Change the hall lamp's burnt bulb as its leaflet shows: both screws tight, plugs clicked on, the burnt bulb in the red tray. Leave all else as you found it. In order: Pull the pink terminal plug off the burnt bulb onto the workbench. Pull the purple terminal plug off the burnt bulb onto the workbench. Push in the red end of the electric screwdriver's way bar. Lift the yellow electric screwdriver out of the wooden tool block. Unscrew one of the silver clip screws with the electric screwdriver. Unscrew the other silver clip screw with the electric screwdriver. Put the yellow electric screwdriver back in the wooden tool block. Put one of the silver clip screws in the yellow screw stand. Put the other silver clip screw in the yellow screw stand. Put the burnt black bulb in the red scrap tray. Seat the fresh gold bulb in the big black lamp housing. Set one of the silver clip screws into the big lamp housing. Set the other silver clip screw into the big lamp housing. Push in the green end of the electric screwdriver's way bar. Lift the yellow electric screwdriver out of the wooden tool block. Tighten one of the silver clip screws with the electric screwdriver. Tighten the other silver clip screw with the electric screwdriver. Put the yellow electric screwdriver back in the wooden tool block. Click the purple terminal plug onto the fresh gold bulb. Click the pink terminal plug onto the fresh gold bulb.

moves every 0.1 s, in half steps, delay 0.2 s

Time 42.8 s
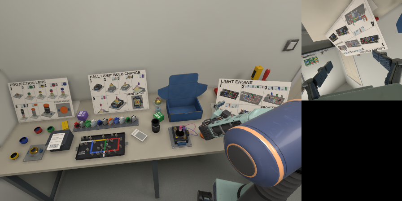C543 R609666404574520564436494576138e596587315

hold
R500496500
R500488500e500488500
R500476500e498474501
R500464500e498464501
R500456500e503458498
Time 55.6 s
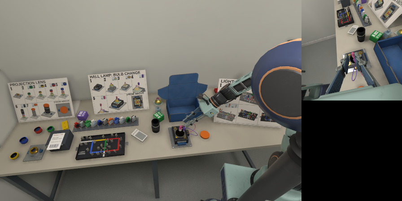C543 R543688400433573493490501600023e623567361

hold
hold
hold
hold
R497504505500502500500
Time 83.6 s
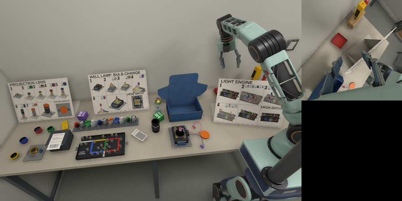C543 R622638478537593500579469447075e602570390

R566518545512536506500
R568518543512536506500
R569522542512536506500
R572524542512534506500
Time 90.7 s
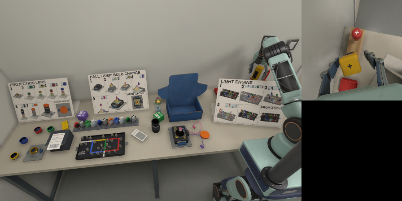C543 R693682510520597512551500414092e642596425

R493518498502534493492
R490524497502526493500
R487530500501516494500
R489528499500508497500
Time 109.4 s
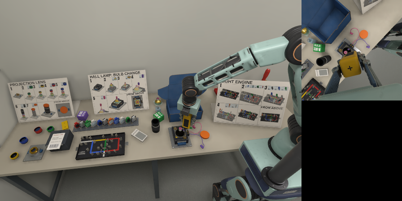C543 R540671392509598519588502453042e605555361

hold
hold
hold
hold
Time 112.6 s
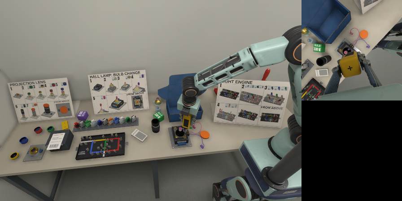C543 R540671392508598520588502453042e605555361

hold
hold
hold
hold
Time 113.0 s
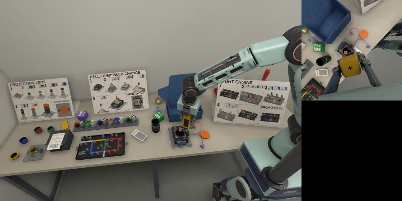C543 R541671392509598519588502453042e605555361

hold
hold
hold
hold
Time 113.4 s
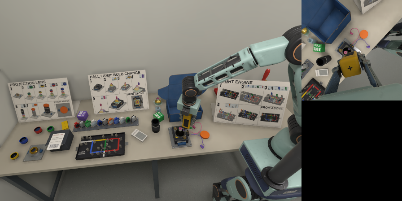C543 R540671392508598520588502453042e605555361

hold
hold
hold
hold
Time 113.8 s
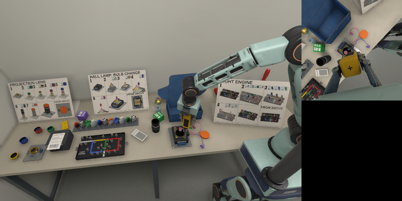C543 R540671392509598519588502453042e605555361

hold
hold
hold
hold
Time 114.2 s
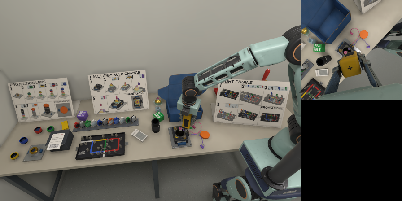C543 R540671392508598520588502453042e605555361

hold
hold
hold
hold
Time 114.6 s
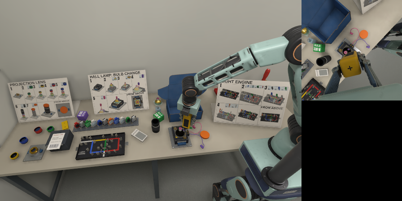C543 R540671392509598520588502453042e605555361

hold
hold
hold
hold
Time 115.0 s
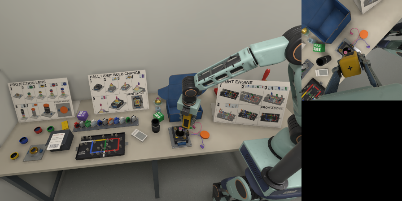C543 R540671392508598519588502453042e605555361

hold
R501518502
R501512502
R501506502
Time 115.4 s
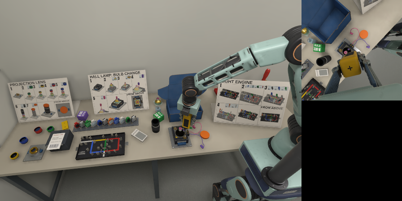C543 R540671392508598520588502453042e605555361

R501498502
R502494499
R500492500
R499492498
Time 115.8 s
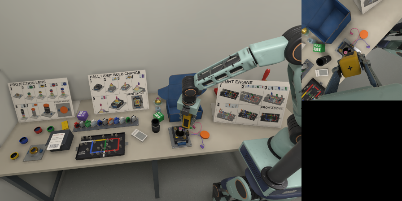C543 R540671392509598519588501453042e606555361

hold
R500498500
hold
hold
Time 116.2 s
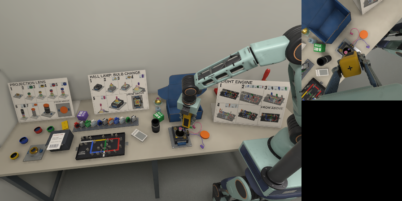C543 R540670392509598519588501453042e606555360

R502500499498500501500
R502502499
R500504500500500503500
R499508498500500503500
R500512500498500501500
R500512500
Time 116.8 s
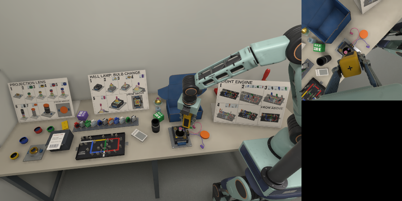C543 R541671392508598519588502453042e607555361

R500514500
R500516500
hold
hold
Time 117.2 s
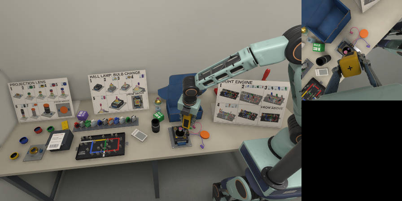C543 R540672392507598518588502453042e606555361

hold
hold
hold
hold
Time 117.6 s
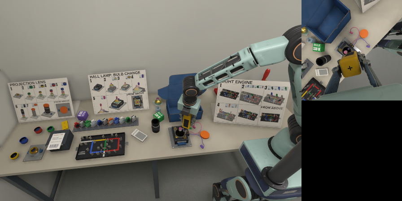C543 R541672392507598518588502453041e606555361

hold
R500516500
hold
hold
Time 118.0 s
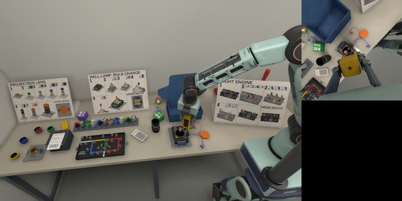C543 R541672392507598518588502453041e606555361

hold
hold
hold
hold
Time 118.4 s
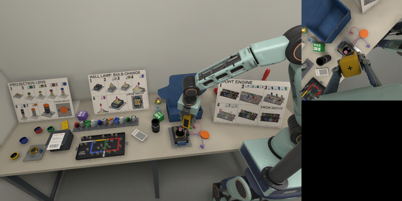C543 R541672392507598518588502453041e606555361

hold
hold
hold
hold
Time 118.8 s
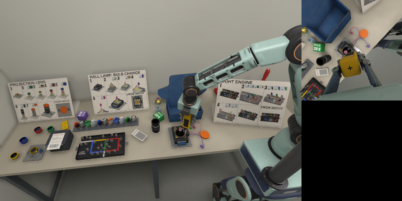C543 R541671392507598518588502453041e606555361

hold
hold
hold
hold
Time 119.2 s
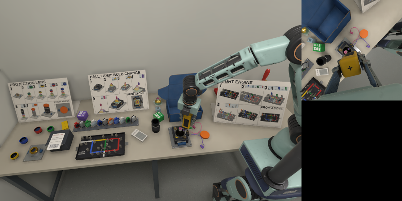C543 R541671392507598518588502453041e606555361

hold
hold
hold
hold
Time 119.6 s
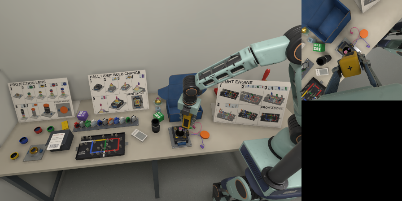C543 R540671392507598518588502453041e606555361

hold
hold
R500512500
R500504500
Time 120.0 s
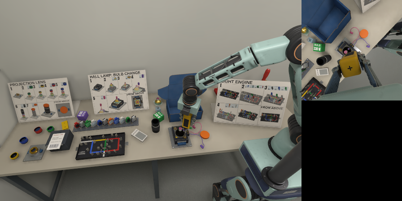C543 R540671392507598518588502453041e606555361

R500496500
R502488499
hold
R500492500
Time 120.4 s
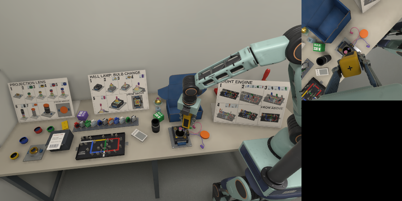C543 R540671392507598518588502453041e607555361

hold
hold
R500492500
R498482501
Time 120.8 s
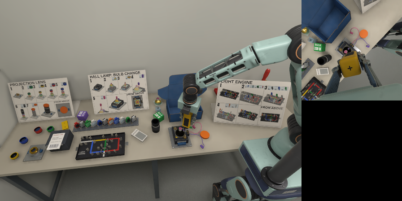C543 R540670392507598518588502453041e607554360

R490468503
R481456505
R466448515
R456450528
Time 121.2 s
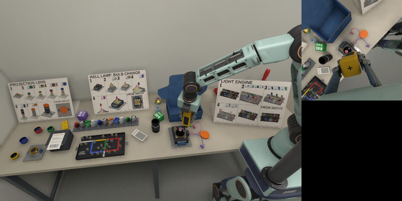C543 R540666392507598518588502453041e608554360

R456470545
R462492558
R478520559
R491536550
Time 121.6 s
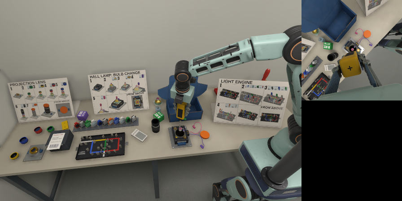C543 R531656398508598518588502453041e604556363

R499540534
R501536517
R502526506
R501516502
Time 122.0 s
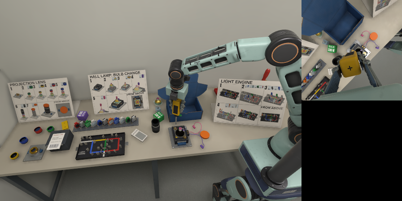C543 R528663409508598518588502453041e599561368

R502506499
hold
hold
hold
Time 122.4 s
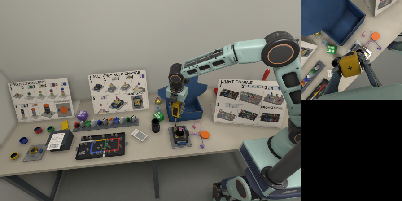C543 R528667410507598518588502453041e598562369

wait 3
R500504500
R500508500
R501516502
R501518502
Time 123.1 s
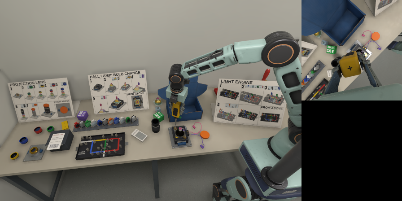C543 R528668410507598518588502453041e597562369

R500520500
R500516500
R500512500
R500514500
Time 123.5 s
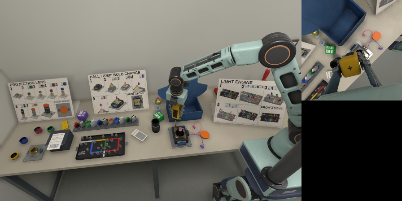C543 R528672410507598518588502453041e596563370

R500516500
R500514500
hold
hold
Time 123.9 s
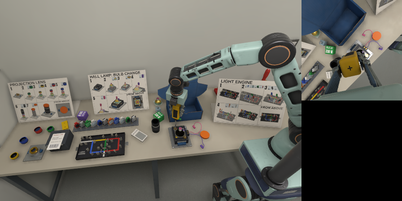C543 R528672410507598518588502453041e596563370

hold
hold
hold
hold
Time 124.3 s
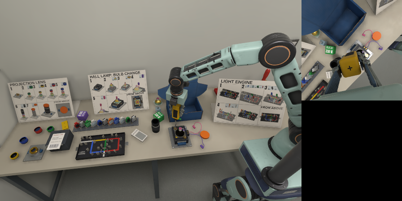C543 R528672410507598518588502453041e596563370

hold
hold
hold
hold
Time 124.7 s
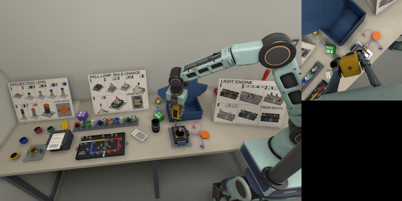C543 R528672410507598518588502453041e596563370

hold
hold
hold
hold
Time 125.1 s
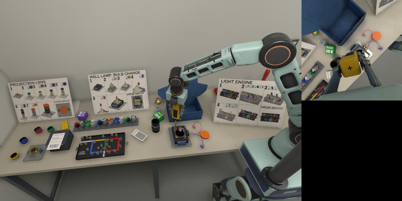C543 R528671410507598518588502453041e596563370

hold
hold
hold
hold
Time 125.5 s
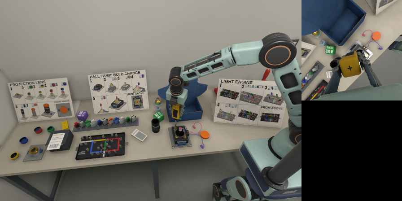C543 R528671410507598518588502453041e596563370

hold
hold
hold
hold
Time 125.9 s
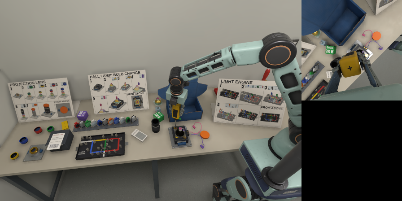C543 R528671410507598518588502453041e596563370

hold
hold
hold
hold
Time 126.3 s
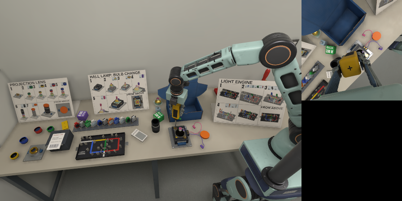C543 R528671410507598518588502453041e596563370

hold
hold
hold
R500512500
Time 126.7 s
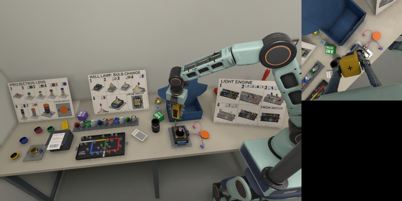C543 R528671410507598518588502453041e596563370

R500504500
R500494500
R500488500
R500486500
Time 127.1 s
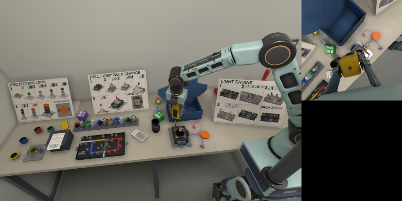C543 R528671410507598518588502453041e596563370

hold
hold
hold
R502492499
R504482502
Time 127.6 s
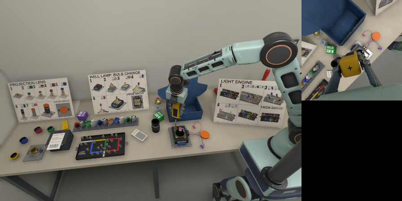C543 R528670410507598518588502453041e597563369

R509464508
R519450518498504501500
R534438529498506501500
R545430541500506500500
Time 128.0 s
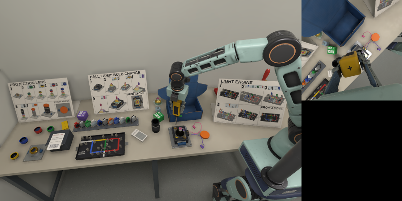C543 R529664411507598518588502453041e599561369

R554428549500508500500
R558428554500508500500
R560428557500508500500
R559428555500510500500
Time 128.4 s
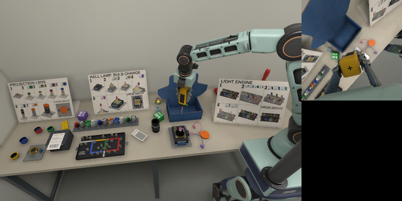C543 R540649421507598517585503448041e607556369

R559428555499510498500
R559428555500508497500
R559428558502508499500
R559430555500508500500
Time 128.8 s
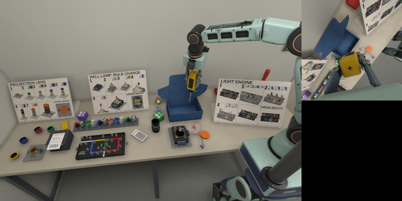C543 R553634433509598516581502442041e615553369

R562430555500510500500
R564438554500510500500
R570448556500508500500
R576462557500508500500
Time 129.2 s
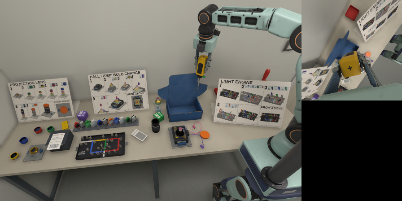C543 R566618445510598515577502437041e619552371

R585478558502508499500
R589490554502508499500
R591496553500510500500
R592498555500510500500
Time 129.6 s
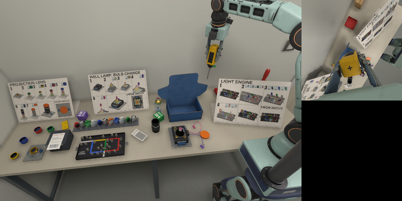C543 R584612458511598514573502432041e623553375

R593500556502508499500
R592498555502508499500
R591498553500508500500
R595498555500510500500
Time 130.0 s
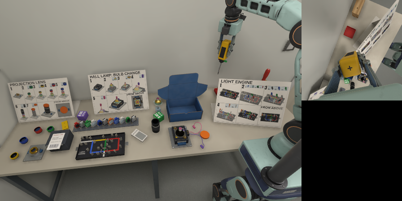C543 R604611471511598513569502427041e627554380

R598500555502510499500
R595502555502508499500
R591510550502508499500
R590520546502510499500
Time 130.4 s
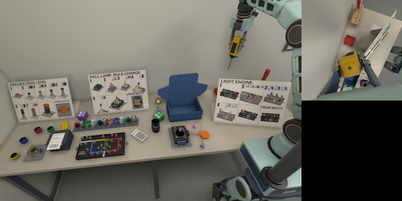C543 R625612483512598512563501423041e631557388

R591532540502510499500
R590544536501508502500
R586554531501508502500
R584560528502510499500
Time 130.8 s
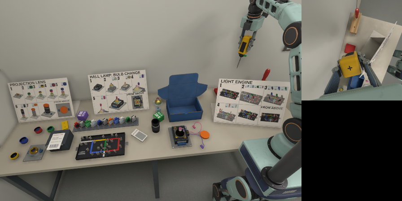C543 R644617493514598511558502418041e637563398

R582562526500510497500
R581560525502508499500
R582562526502508499500
R584562525500508500500
